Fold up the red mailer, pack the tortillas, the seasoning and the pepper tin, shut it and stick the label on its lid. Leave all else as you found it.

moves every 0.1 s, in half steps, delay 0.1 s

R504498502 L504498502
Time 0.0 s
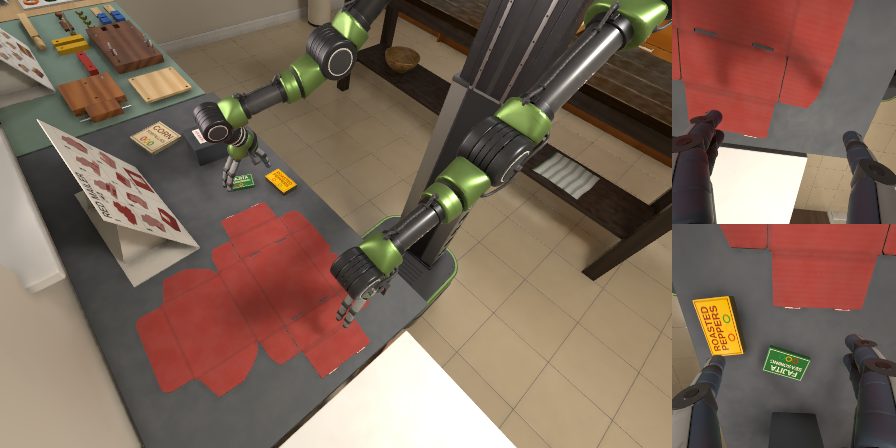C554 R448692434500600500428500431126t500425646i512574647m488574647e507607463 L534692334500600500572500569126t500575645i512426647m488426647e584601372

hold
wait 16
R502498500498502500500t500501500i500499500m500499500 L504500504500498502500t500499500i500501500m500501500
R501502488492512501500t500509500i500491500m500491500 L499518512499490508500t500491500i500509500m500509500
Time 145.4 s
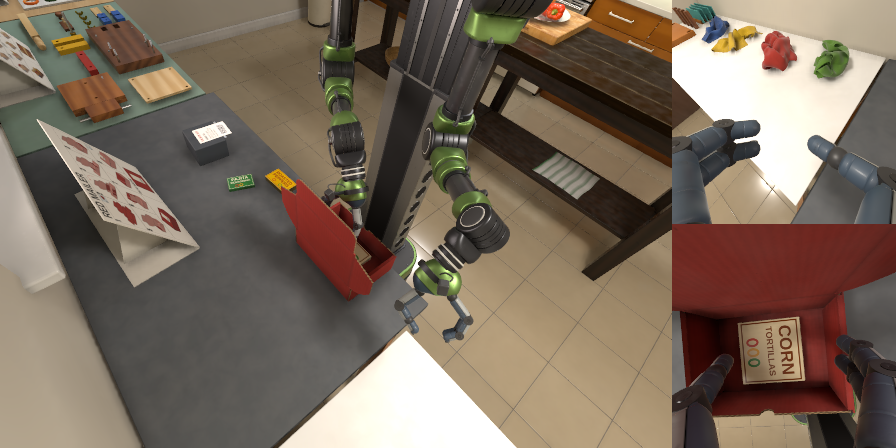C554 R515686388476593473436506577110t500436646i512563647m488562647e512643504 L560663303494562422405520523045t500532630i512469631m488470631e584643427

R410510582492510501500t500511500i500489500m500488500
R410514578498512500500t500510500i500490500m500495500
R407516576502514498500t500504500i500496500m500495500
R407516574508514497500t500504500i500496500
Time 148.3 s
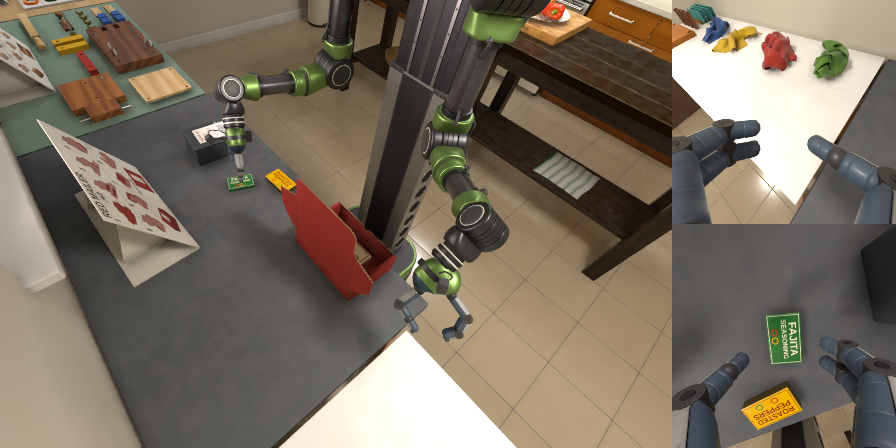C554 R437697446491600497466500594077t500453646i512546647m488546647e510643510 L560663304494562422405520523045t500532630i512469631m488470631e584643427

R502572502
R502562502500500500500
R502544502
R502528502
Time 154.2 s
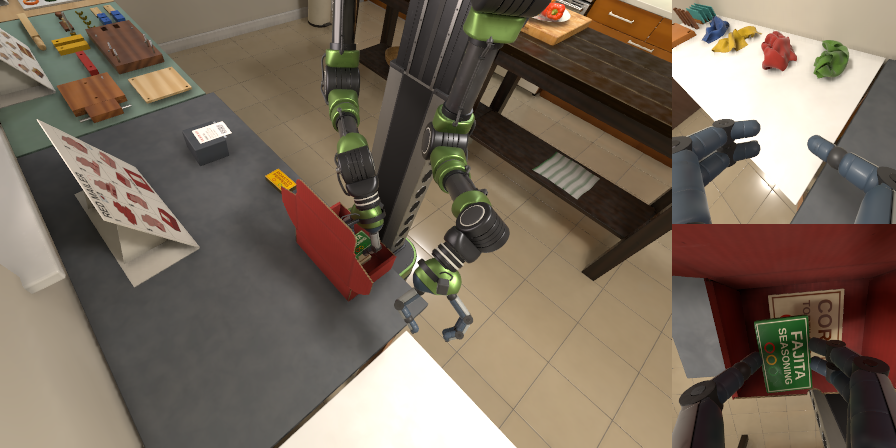C554 R531691374494600494435500576048t500469645i512534647m488535646e515636477 L560663304494562422405520523045t500532630i512469631m488470631e584643427

R500578504500502500500
R500558504
R500536504
R500520502
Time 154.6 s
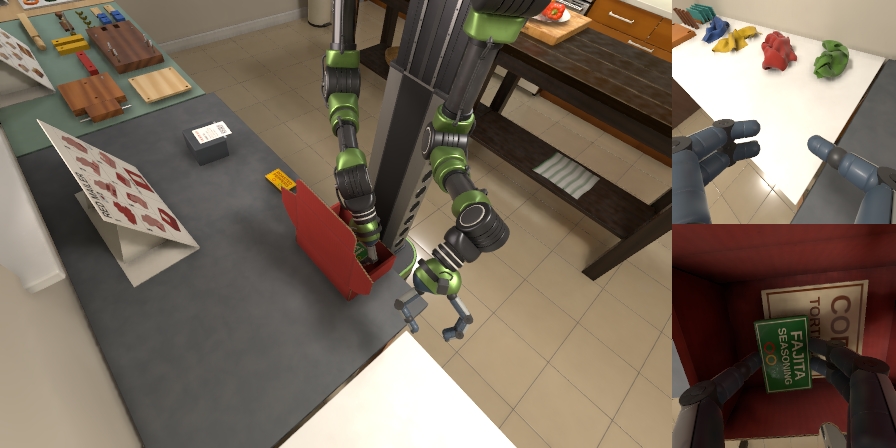C554 R531704374493600495436500577048t500469645i512534647m488534646e515636476 L560663304494562422405520523045t500532630i512469631m488470631e584643428

R500514502
R500508502
hold
hold
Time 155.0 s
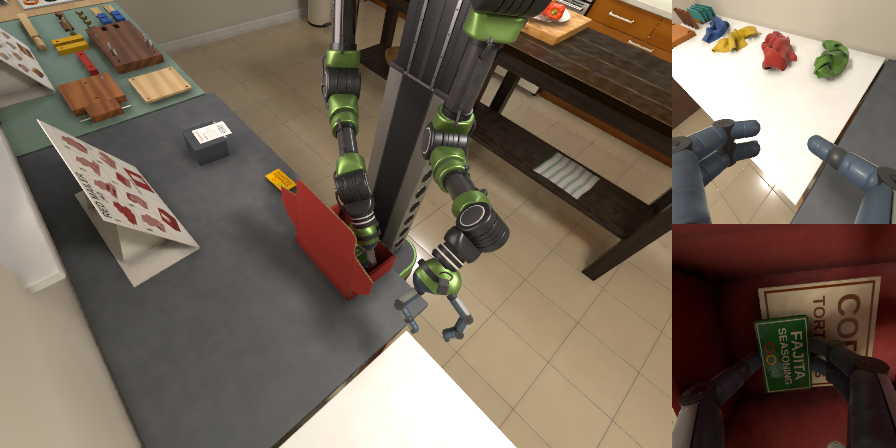C554 R531708374493600495436500577048t500469645i512534647m488534646e516636475 L560663304494562422405520523045t500532630i512469631m488470631e584643428

Rt500517496i500481496m500487498
Rt500506499i500494499m500496500
Rt500499500i500501500m500501500
Rt500498500i500502500m500502500
Rt500498500i500503500m500504500
Rt500497500i500504500m500505500
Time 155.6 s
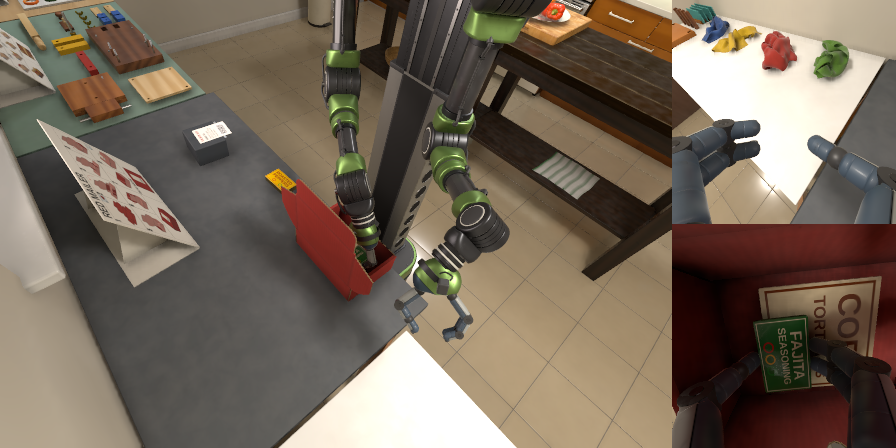C554 R531708374493600495436500577053t500466645i512535647m488535646e516636475 L560663304494562422405520523045t500532630i512469631m488470631e584643427

Rt500495500m500506501
Ri500502500m500506501
Rm500506501
Rm500506501
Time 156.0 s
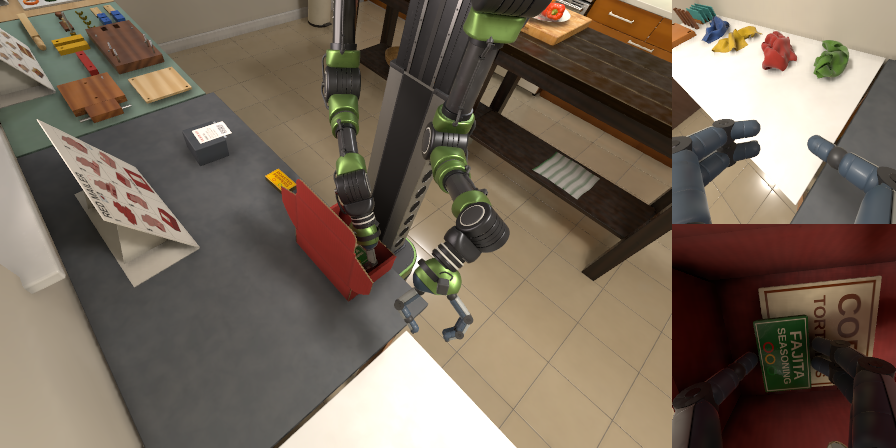C554 R531708374493600495436500577060t500461645i512539647m488538646e516636475 L560663304494562422405520523045t500532630i512469631m488470631e584643427

hold
Rm500506500
R498498504
R498482504
R500462504
R500440502m500497500
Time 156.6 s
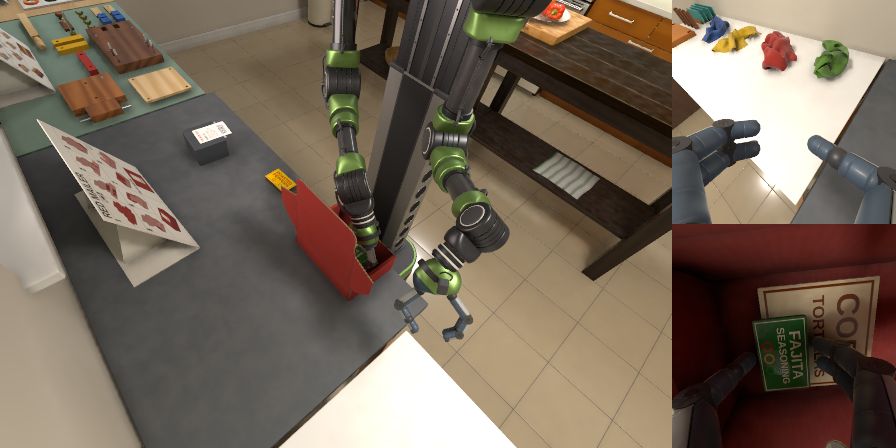C554 R531707374493600495436500577064t500460645i512539647m488544646e515636475 L560663304494562422405520523045t500532630i512469631m488470631e584643428

R500426502m500495500
R500418502m500495500
R500422502
R500446502m500498500
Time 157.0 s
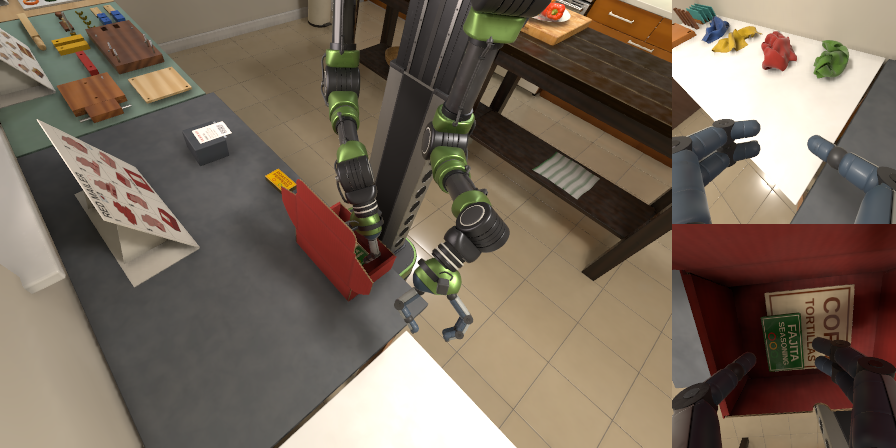C554 R531695374493600494436500577062t500460645i512539647m488541646e515637477 L560663304494562422405520523045t500532630i512469631m488470631e584643428

hold
hold
hold
hold
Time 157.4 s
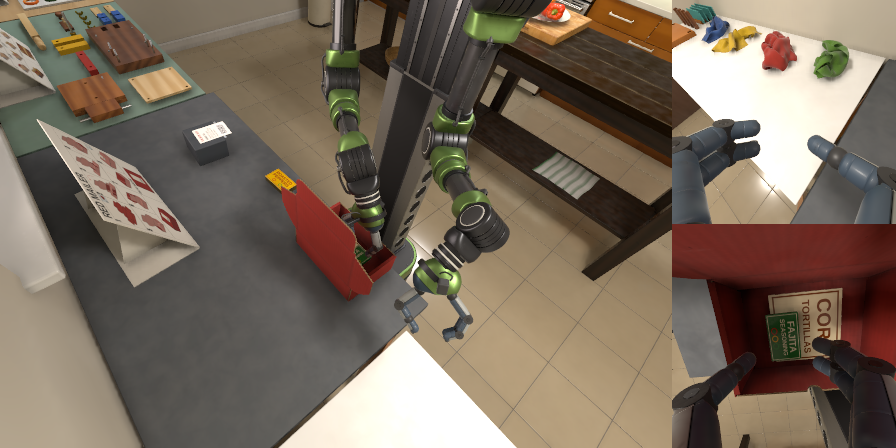C554 R531688374493600495436500577062t500460645i512539647m488539646e515636477 L560663304494562422405520523045t500532630i512469631m488470631e584643427

hold
hold
R500498504
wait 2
R500496504
R500488504e500488498 L500488502e500490500
R500472502e500472498 L500470502e500472500
R500454502e500456498 L500452504e500456500
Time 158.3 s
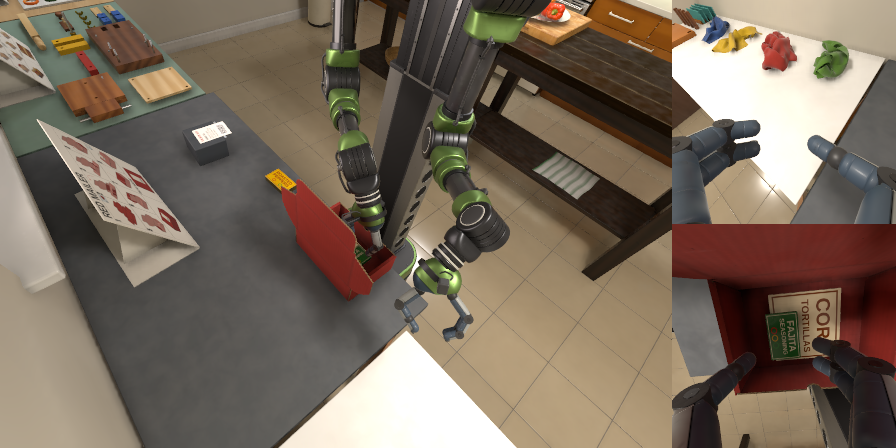C554 R531687374493600495436500577062t500460645i512539647m488539646e515636477 L560662304494562422405520523045t500532630i512469631m488470631e584642427

R500444502e500448498 L500444504e500450500
R500444504e500448498 L500444504e500448500
R500454504e500450498 L500454502e500452500
R500472504e500468498 L500470502e500468500
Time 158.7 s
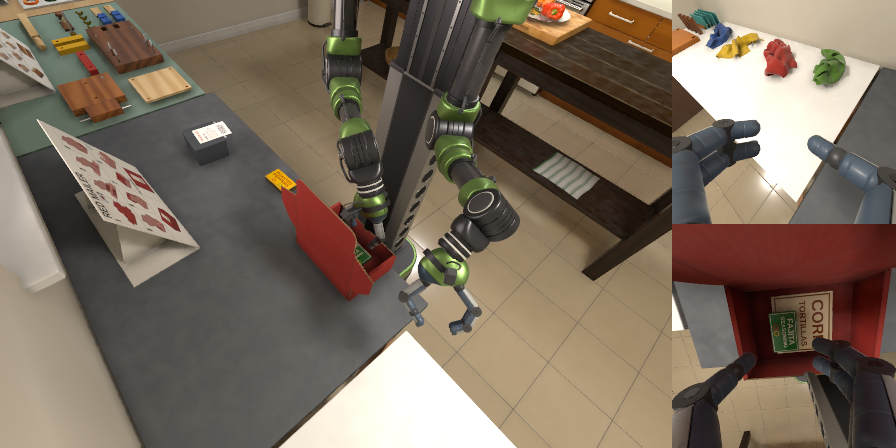C554 R531678374493600494436500577062t500460645i512539647m488539646e515628477 L560652304494562422405520523045t500532630i512469631m488470631e584634427

hold
R500498502
hold
hold
L500498504
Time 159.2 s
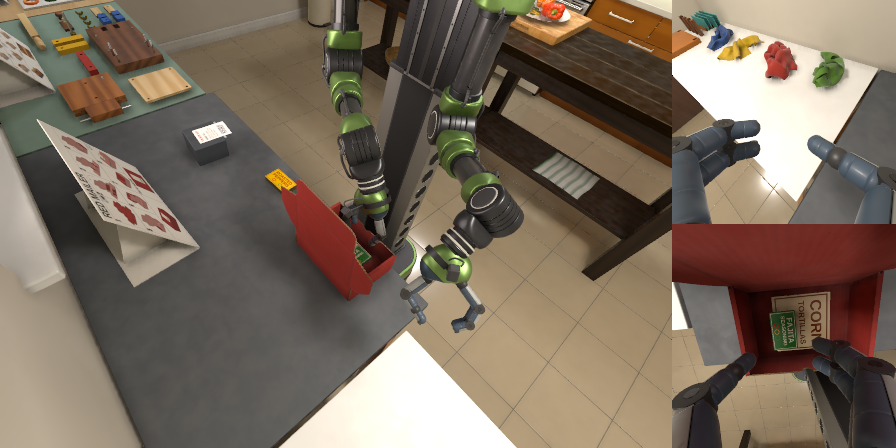C554 R531676374493600495436500577062t500460645i512539647m488539646e515624477 L560650304494562422405520523045t500532630i512469631m488470631e584630427

hold
B497504500
B491513499
B484524498
B478534498
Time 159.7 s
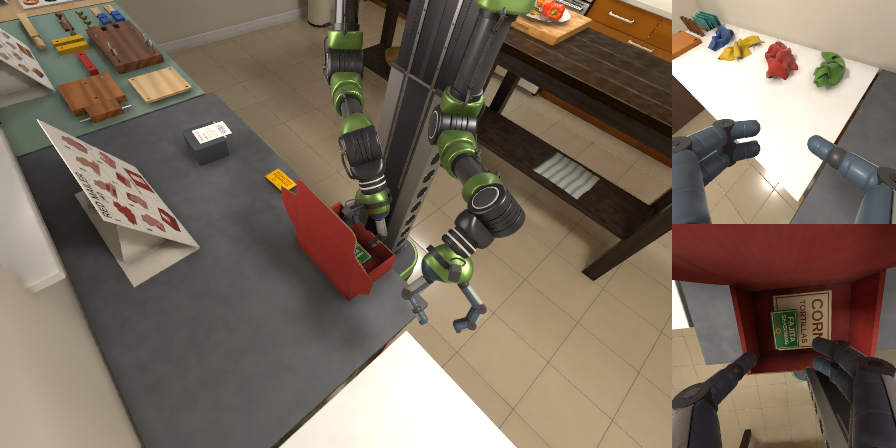C554 R533676374494600494436500577062t500460645i512539647m488539646e518624476 L561650303495562422405521523045t500532630i512469631m488470631e587630427

B472542498
B468548498
B466552497
B465552497
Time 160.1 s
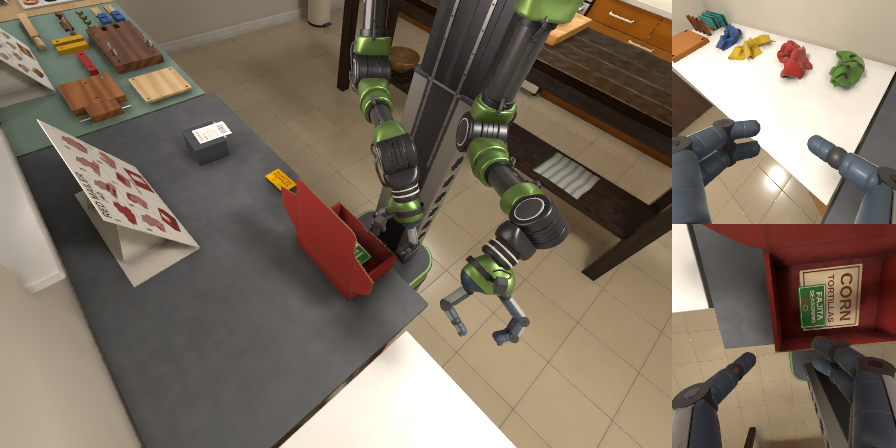C554 R553675368493600494436500577062t500460645i512539647m488539646e538624471 L582650297494562422405520524045t500532630i512469631m488470631e607630421

B466550497
B470545497
B474539498
B479531499
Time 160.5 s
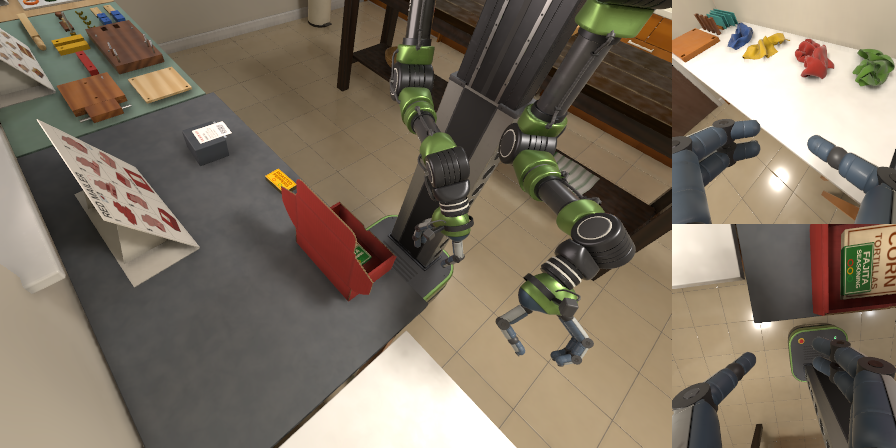C554 R578675361493600495437500578062t500460645i512539647m488539646e563624464 L606650290493562422405520525045t500532630i512469631m488470631e631630413

B486521499
B494510499
hold
hold
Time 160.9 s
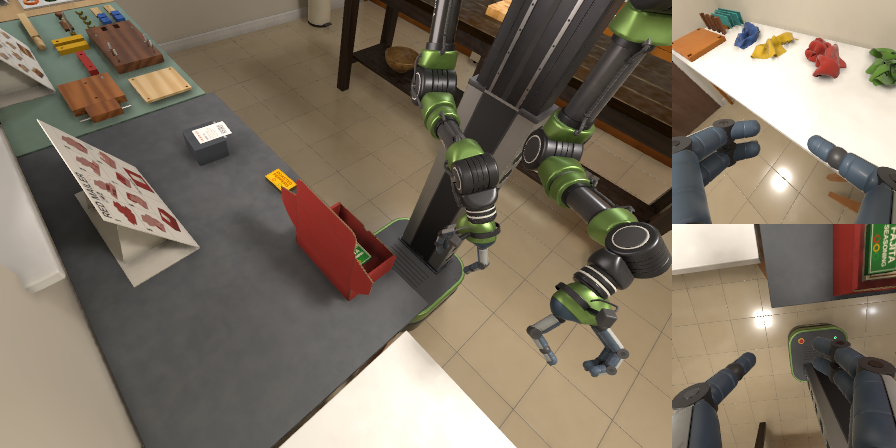C554 R590675357493600495437500578062t500460645i512539647m488539646e575624461 L617650287492562422405520525045t500532630i512469631m488470631e643630410

hold
hold
hold
hold
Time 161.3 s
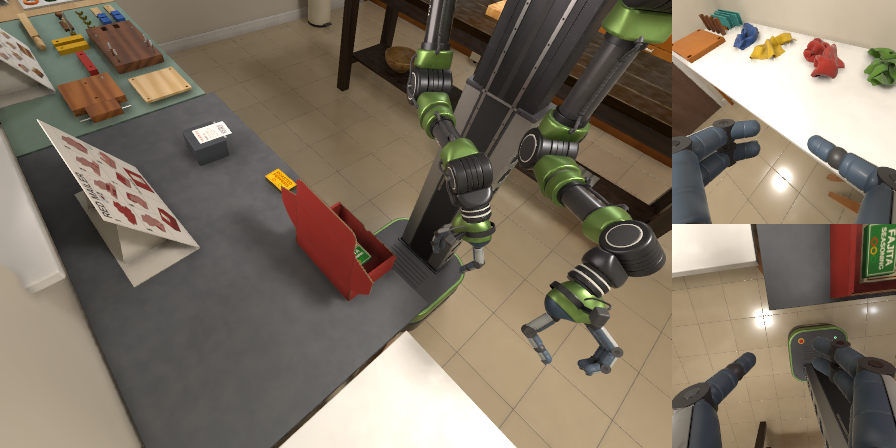C554 R587676358494600495438500578062t500460645i512539647m488539646e574624461 L615650287493562422405521525045t500532630i512469631m488470631e642630410

hold
hold
hold
R474482523500514500500t500494500i500506500m500505500 L498498504
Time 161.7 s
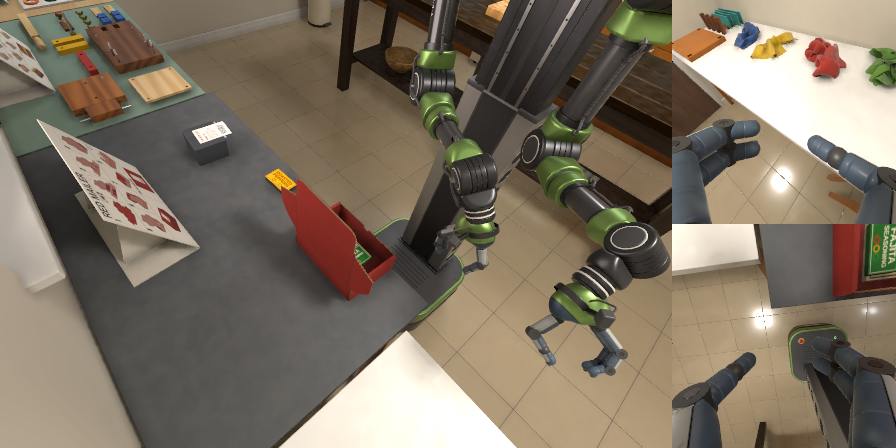C554 R589675357493600495437500578062t500460645i512539647m488539646e575624461 L616650286493562422405520525045t500532630i512469631m488470631e643630410

R450468543500530502500t500491500i500509500m500509500
R426468564500538502500
R413480573500538504500i500505500
R406492578500536504500t500498500
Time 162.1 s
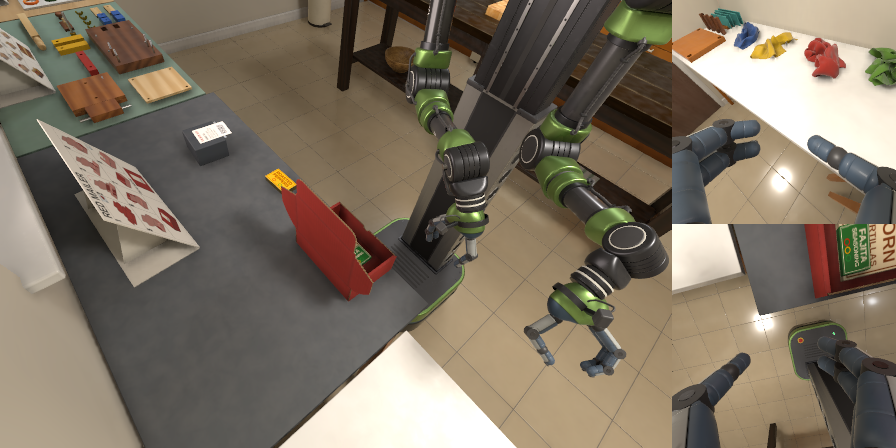C554 R581672363492600496449500586076t500453645i512546647m488546647e573626467 L616650286493562422405520525045t500532630i512469631m488470631e642630410

R404500578500534504500
R404504578500532502500
R404508578500532502500
R406510580500532504500
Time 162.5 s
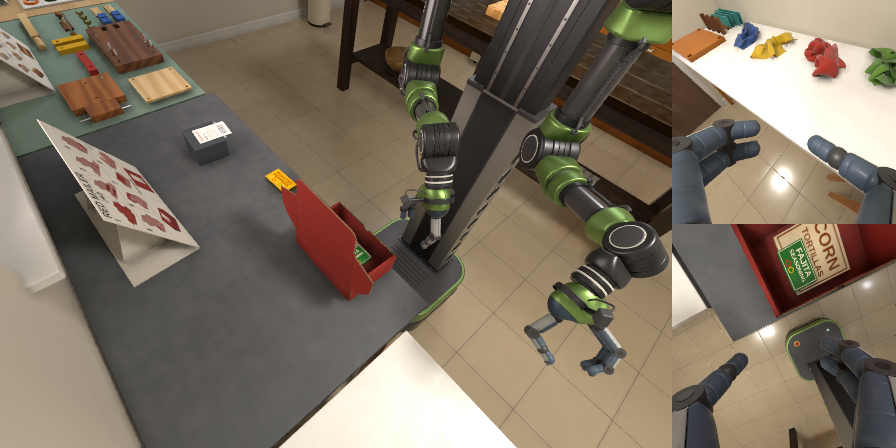C554 R563671377490599498469499595079t500451645i512548647m488548646e571629480 L616650287493562422405520525045t500532630i512469631m488470631e642630410

R406510580500532504500
R406512580502530504500
R404514578502530504500
R404514578500530504500
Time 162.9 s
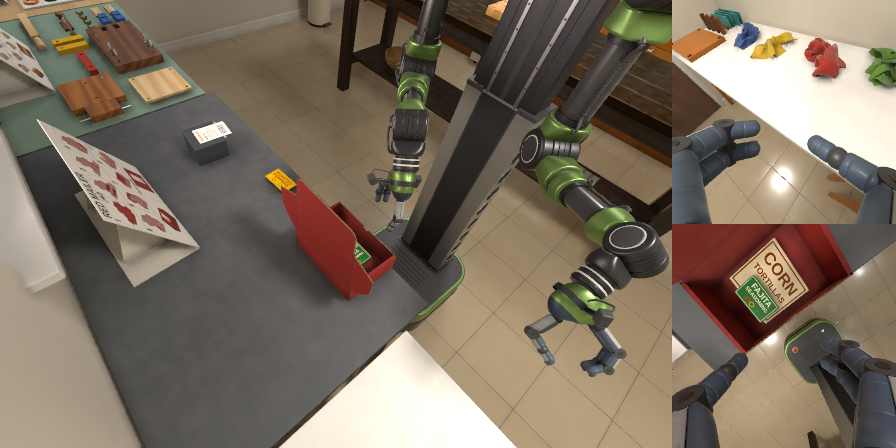C554 R546673391489599500488499599079t500451645i512548647m488548646e571630491 L616650287493562422405520525045t500532630i512469631m488470631e642630410

R406516578500530504500
R406516578500530504500
R406518578500530504500
R405520576500530504500
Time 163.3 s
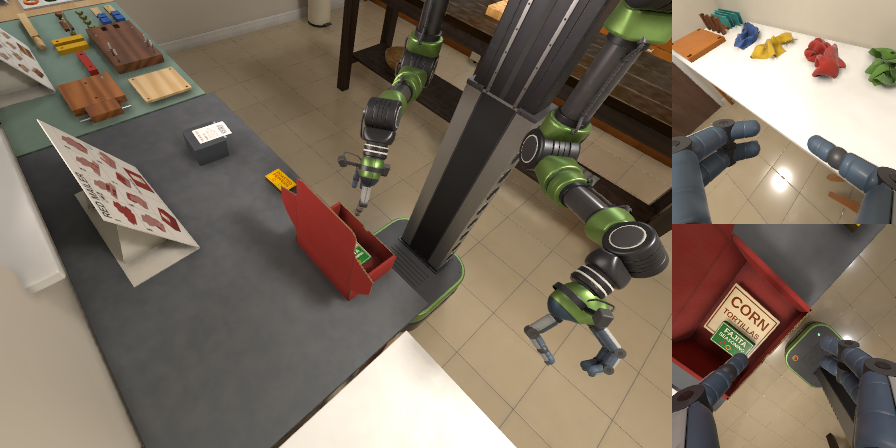C554 R528676405488599502507499600079t500451645i512548647m488548646e574630498 L616650287493562422405520525045t500532630i512469631m488470631e642630410

R406522578502530504500
R405522576502530504500
R405522576500532502500
R405524576500532504500
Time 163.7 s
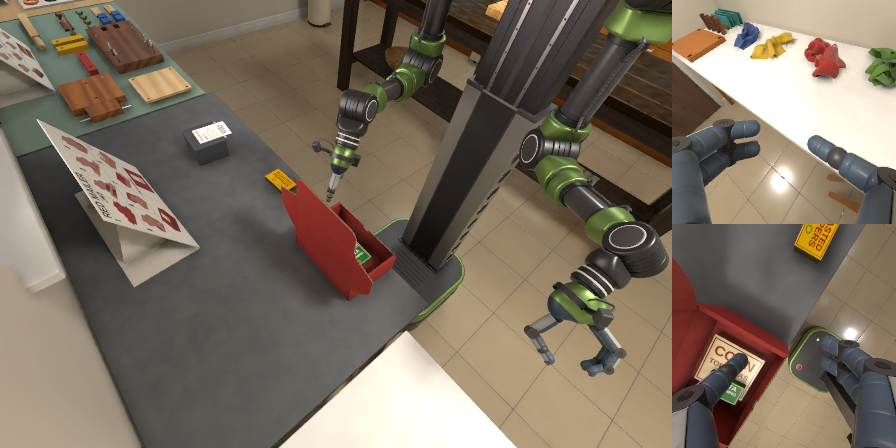C554 R511680418487599505526498597079t500451645i512548647m488548646e576630500 L616650287493562422405520525045t500532630i512469631m488470631e642630410

R405526576500530504500
R407528576502530504500
R407530576500532504500
R407532574500534504500
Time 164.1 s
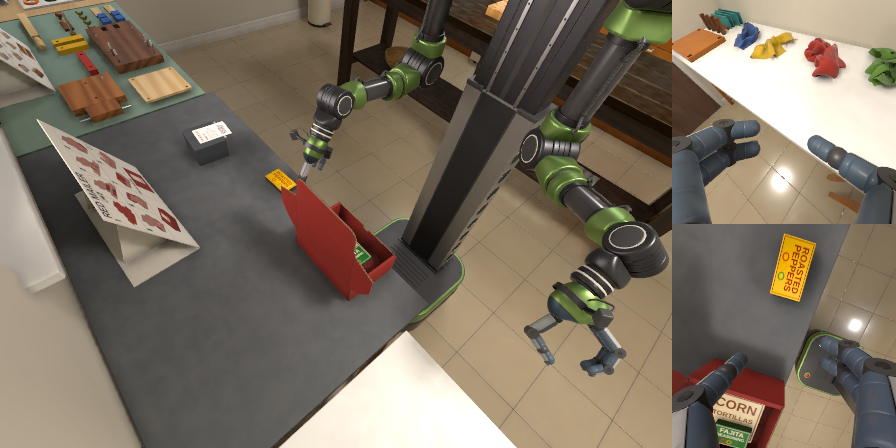C554 R494685432487599507544499590079t500451645i512548647m488548646e576630498 L616650287493562422405520525045t500532630i512469631m488470631e642630410

R409536572500534504500
R415546567502536504500
R428552558502536504500
R454538537502526504500
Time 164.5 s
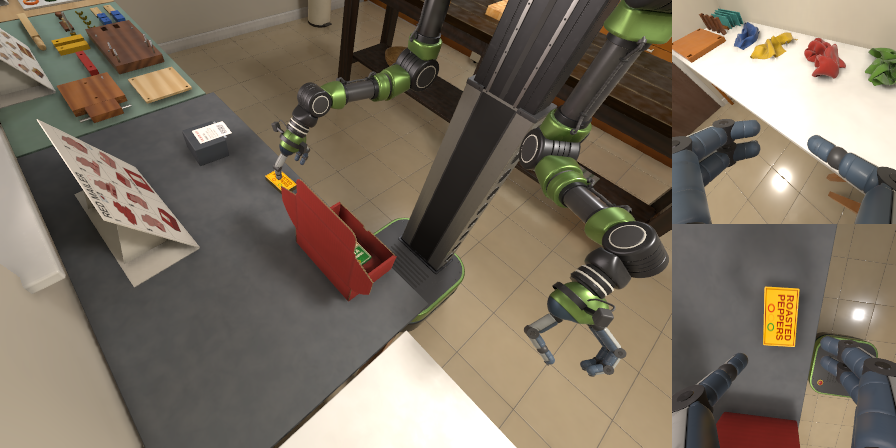C554 R477691445488599510562499578079t500451645i512548647m488548646e571630494 L616650287493562422405520525045t500532630i512469631m488470631e642630410

R478518516
R494504505500504502500
hold
hold
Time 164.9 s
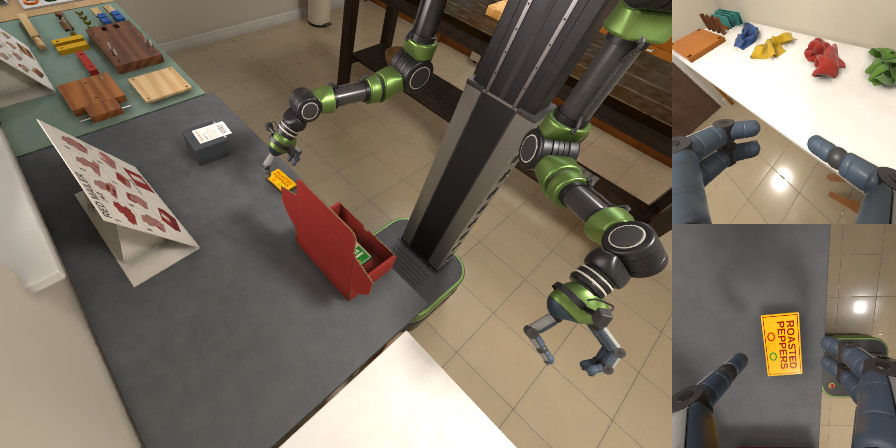C554 R471696450488599512571500570080t500451645i512548647m488548646e567630492 L616650287493562422405520525045t500532630i512469631m488470631e642630410

hold
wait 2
R502498500
R502498500
hold
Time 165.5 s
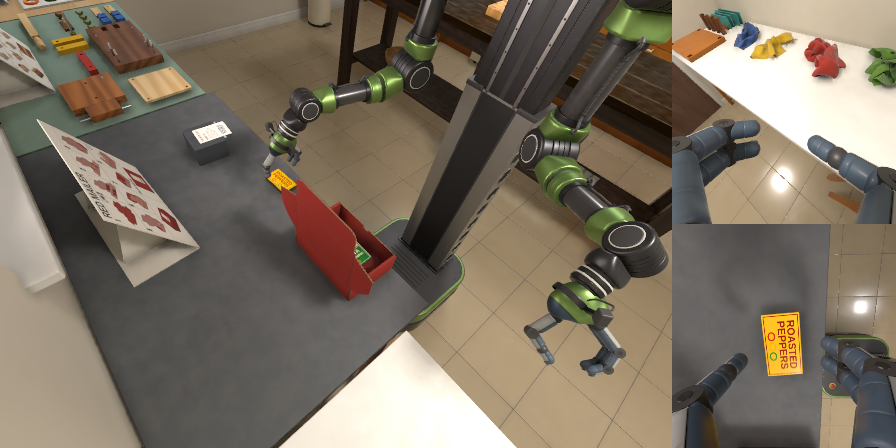C554 R471696449488599512571500570080t500451645i512548647m488548646e567630492 L616650287493562422405520525045t500532630i512469631m488470631e642630410

hold
R498530498
R494560497
R496572498
